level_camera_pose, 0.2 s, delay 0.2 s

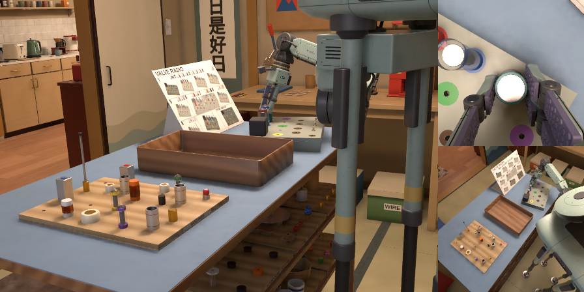R 170 335 1836, -33 94 -9, -28 0 96, 32. Base. Camera 439, -1 25 97, 100 4 0
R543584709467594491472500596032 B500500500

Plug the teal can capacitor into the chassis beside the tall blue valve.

R543583709467594491472500596045
